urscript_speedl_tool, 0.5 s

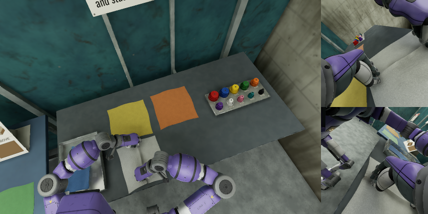R -156 975 95, -1 100 0, -95 -1 -30, 0, tips 16 42 121, 23 56 124, 6 53 123, -10 43 56. L -208 970 268, 15 99 5, -94 15 -30, 5, tips 15 -27 124, 23 -45 124, 6 -47 125, -10 -40 67. Base. Camera 989, -7 88 47, 100 8 0

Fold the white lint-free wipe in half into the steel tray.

speedl(in_tool([0.002, 0.000, -0.002, 0.00, 0.00, 0.00]), a=5) # right
rq_move(255) # right
set_thumb([0.001, 0.004, 0.000]) # right
set_index([-0.001, -0.004, 0.000]) # right
set_middle([-0.001, -0.005, 0.001]) # right
set_ring([0.000, 0.000, 0.000]) # right
speedl(in_tool([0.001, 0.000, 0.008, 0.00, 0.00, 0.00]), a=5) # left
rq_move(255) # left
set_thumb([0.004, -0.040, -0.014]) # left
set_index([-0.007, 0.018, -0.009]) # left
set_middle([-0.002, 0.020, -0.009]) # left
set_ring([0.000, 0.000, -0.008]) # left
set_base([0.000, 0.000, 0.000])
